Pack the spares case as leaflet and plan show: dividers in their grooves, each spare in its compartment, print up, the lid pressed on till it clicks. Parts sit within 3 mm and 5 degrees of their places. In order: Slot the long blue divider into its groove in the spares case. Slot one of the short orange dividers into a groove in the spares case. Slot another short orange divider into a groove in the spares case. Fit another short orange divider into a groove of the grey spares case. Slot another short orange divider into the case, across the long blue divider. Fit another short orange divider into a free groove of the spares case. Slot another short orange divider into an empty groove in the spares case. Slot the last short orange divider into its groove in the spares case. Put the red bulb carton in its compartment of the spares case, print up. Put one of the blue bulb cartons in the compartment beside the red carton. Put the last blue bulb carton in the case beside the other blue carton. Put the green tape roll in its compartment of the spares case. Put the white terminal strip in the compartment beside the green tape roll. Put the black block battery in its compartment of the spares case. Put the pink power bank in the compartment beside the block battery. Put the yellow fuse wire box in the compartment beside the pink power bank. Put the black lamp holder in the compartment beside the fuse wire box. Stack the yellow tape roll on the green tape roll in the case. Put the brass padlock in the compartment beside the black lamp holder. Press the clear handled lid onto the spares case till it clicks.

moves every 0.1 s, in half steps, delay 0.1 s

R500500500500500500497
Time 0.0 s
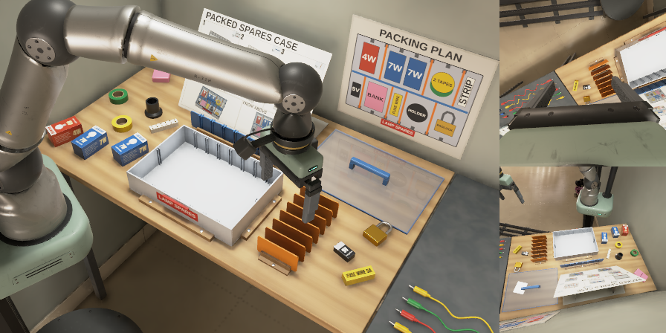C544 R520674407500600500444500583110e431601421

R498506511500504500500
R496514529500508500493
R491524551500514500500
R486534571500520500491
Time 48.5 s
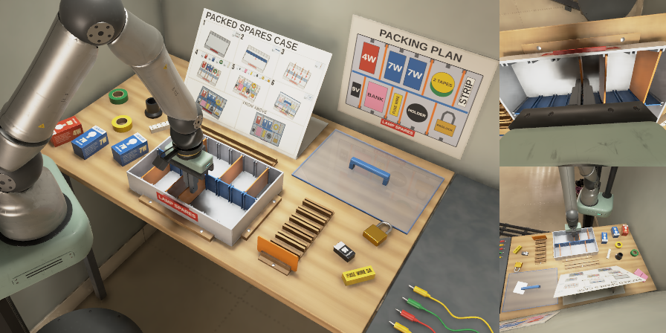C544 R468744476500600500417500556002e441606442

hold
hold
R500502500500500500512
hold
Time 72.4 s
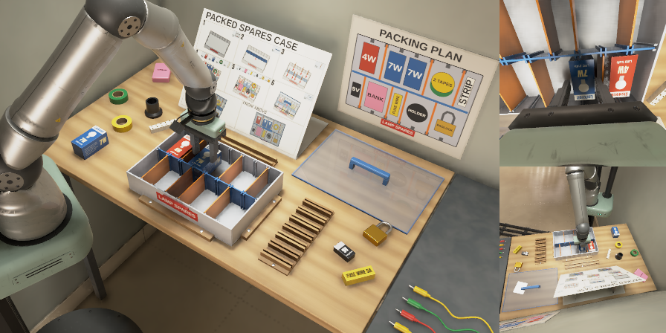C544 R474741505500600500417500556047e445611457

R444448508501502499500
R410466515501502499504e440462497
R390488519501502499500e447470508
R385502519503502500505e447476519
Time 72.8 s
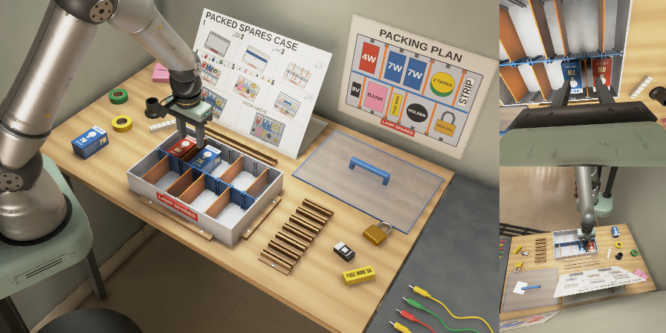C544 R460729507501600501418501557051e431601455

R382506519504502498500e446478524
R382506519
R383506521503502500500
R383506521504502498505
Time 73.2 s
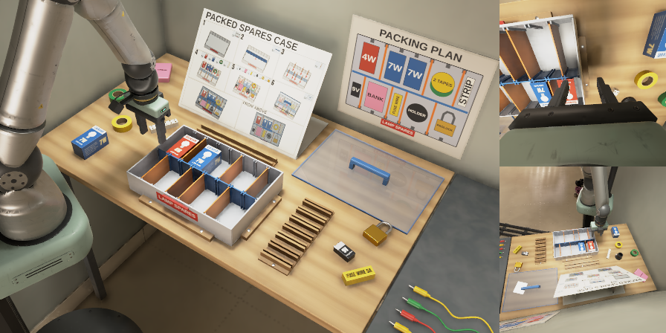C544 R437730511503600503419500558054e421598459

R385506519
R383504521501502499500
R383506521503502500500
R389508518504502498504
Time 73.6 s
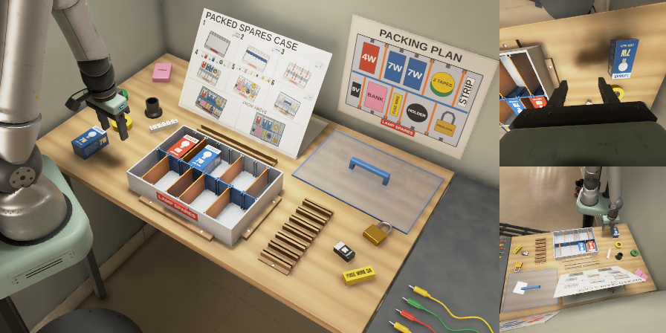C544 R408732517505600505420501560059e406595468

R402514516
R426520513
R459528509
R483524504501500501500
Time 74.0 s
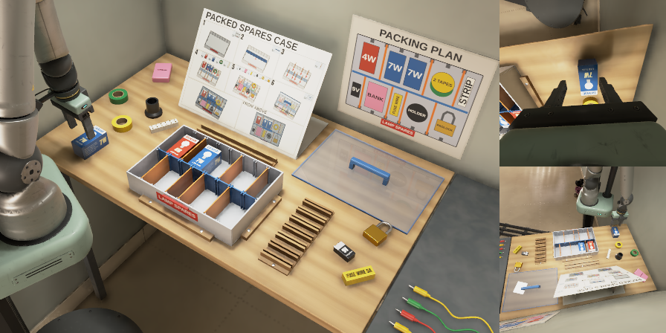C544 R390734520506600507420501560063e399597474

hold
hold
R500500500
hold
